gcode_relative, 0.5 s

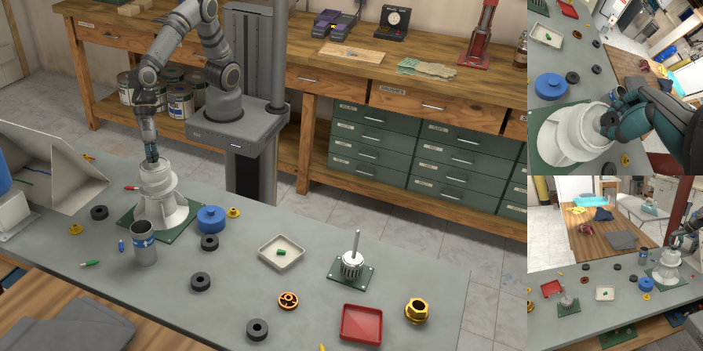R 502 24 228, -8 -6 -99, 84 53 -10, 21, tips 13 21 105, 21 55 106, 5 55 105. Base. Camera 1407 796 1014, -73 -34 -60, -44 90 2

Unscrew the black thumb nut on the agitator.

G91 G1 X-0.1 Y-0.9 Z0.4 A-0.4 B0.0 C61.8 S6.7
M100 (middle) 0.3 1.4 0.5
